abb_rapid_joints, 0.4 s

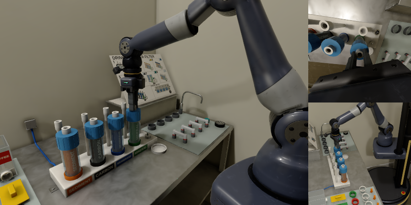R joints -29 37 71 0 72 -13, 503 245 198, 0 0 -100, 66 -75 0, 21. Torso joints 453. Base. Camera -82 498 418, 82 -49 -31, -51 -86 1
MoveAbsJ [-28.9,37.0,70.9,0.0,72.2,-12.7], vmax, fine, tool0;
g_MoveTo 21.1;
Set_torso [452.6];
Set_base [0.0,0.0,0.0];

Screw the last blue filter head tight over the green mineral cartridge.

MoveAbsJ [-28.9,36.9,71.2,0.0,71.5,42.5], vmax, fine, tool0;
g_MoveTo 0.0;
Set_base [0.0,-0.1,0.0];
